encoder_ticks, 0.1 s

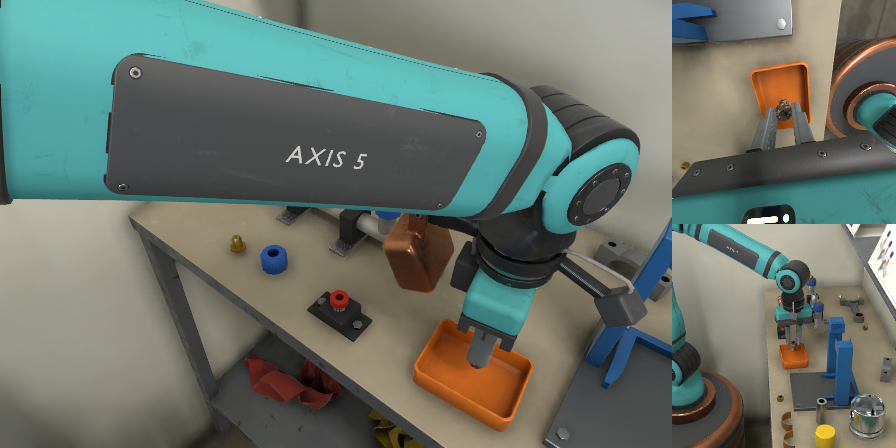R joints 37 -9 120 0 69 -126, 445 -293 74, 0 0 -100, -100 2 0, 22. Camera 135 -295 478, 65 37 -66, 49 -87 -1
2474,1947,3413,2050,2831,612,22

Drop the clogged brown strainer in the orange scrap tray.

2474,1955,3435,2050,2799,612,0
